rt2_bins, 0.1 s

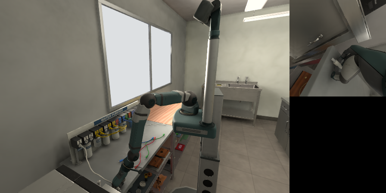R 434 438 -2, 27 -10 -96, 33 94 0, 6, tips 18 32 106, 18 62 107, 6 43 74. Base. Camera -4 1002 768, 37 -90 -25, -93 -37 -4

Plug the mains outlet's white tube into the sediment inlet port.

0 128 129 128 131 131 124 245 128 126 130 128 131 130 128 128 129 128 128 128
